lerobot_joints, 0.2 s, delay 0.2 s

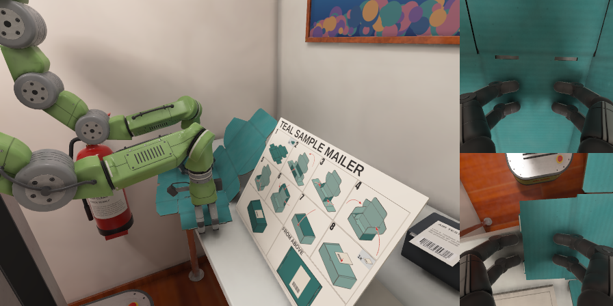R joints -10 -18 50 63 42 -116 -33, 452 -118 1, 1 6 -100, 14 99 6, 49, tips 18 -33 132, 18 32 132, -18 33 132, -18 -32 131. L joints -2 1 27 72 42 -122 -144, 498 181 1, 1 0 -100, 99 -15 1, 49, tips 18 32 131, 18 -32 130, -18 -32 130, -18 32 131. Torso joints 734. Base. Camera 338 -719 490, 28 86 -42, 94 -34 -7
{"right_j1.pos": -9.9, "right_j2.pos": -17.6, "right_j3.pos": 49.8, "right_j4.pos": 63.4, "right_j5.pos": 42.0, "right_j6.pos": -116.0, "right_j7.pos": -33.1, "right_grip.pos": 39, "right_thumb_x.pos": 18.4, "right_thumb_y.pos": -32.7, "right_thumb_z.pos": 131.6, "right_index_x.pos": 18.4, "right_index_y.pos": 32.3, "right_index_z.pos": 131.6, "right_middle_x.pos": -18.4, "right_middle_y.pos": 32.6, "right_middle_z.pos": 131.5, "right_ring_x.pos": -18.4, "right_ring_y.pos": -32.5, "right_ring_z.pos": 131.3, "left_j1.pos": -2.2, "left_j2.pos": 0.6, "left_j3.pos": 26.6, "left_j4.pos": 71.8, "left_j5.pos": 42.2, "left_j6.pos": -122.2, "left_j7.pos": -144.0, "left_grip.pos": 39, "left_thumb_x.pos": 18.3, "left_thumb_y.pos": 32.3, "left_thumb_z.pos": 131.2, "left_index_x.pos": 18.4, "left_index_y.pos": -32.5, "left_index_z.pos": 130.3, "left_middle_x.pos": -18.4, "left_middle_y.pos": -32.5, "left_middle_z.pos": 130.2, "left_ring_x.pos": -18.4, "left_ring_y.pos": 32.3, "left_ring_z.pos": 130.7, "t1.pos": 733.9, "forward.pos": 0.0, "left.pos": 0.0, "turn_left.pos": 0.0}

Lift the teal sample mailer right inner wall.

{"right_j1.pos": -10.9, "right_j2.pos": -16.3, "right_j3.pos": 49.4, "right_j4.pos": 62.2, "right_j5.pos": 42.7, "right_j6.pos": -115.2, "right_j7.pos": -32.4, "right_grip.pos": 40, "right_thumb_x.pos": 18.4, "right_thumb_y.pos": -32.6, "right_thumb_z.pos": 131.8, "right_index_x.pos": 18.4, "right_index_y.pos": 32.7, "right_index_z.pos": 131.0, "right_middle_x.pos": -18.4, "right_middle_y.pos": 32.8, "right_middle_z.pos": 131.7, "right_ring_x.pos": -18.4, "right_ring_y.pos": -32.7, "right_ring_z.pos": 132.0, "left_j1.pos": -2.2, "left_j2.pos": 1.0, "left_j3.pos": 25.2, "left_j4.pos": 70.9, "left_j5.pos": 41.1, "left_j6.pos": -120.3, "left_j7.pos": -145.1, "left_grip.pos": 41, "left_thumb_x.pos": 18.3, "left_thumb_y.pos": 33.3, "left_thumb_z.pos": 133.2, "left_index_x.pos": 18.4, "left_index_y.pos": -33.4, "left_index_z.pos": 134.7, "left_middle_x.pos": -18.4, "left_middle_y.pos": -33.5, "left_middle_z.pos": 133.6, "left_ring_x.pos": -18.4, "left_ring_y.pos": 34.2, "left_ring_z.pos": 134.0, "t1.pos": 732.7, "forward.pos": 0.1, "left.pos": 0.0, "turn_left.pos": 0.0}
